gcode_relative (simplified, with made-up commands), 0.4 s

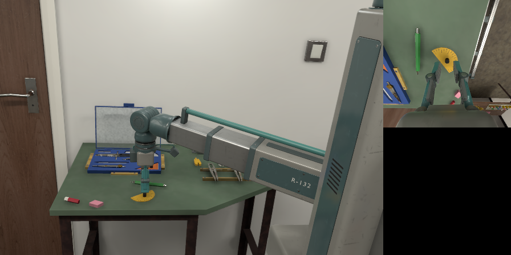R 416 549 46, 0 0 -100, -100 -8 0, 28. Camera -549 519 630, 93 -11 -36, -9 -99 6

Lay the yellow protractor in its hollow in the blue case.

G91 G1 X0.1 Y0.0 Z-13.0
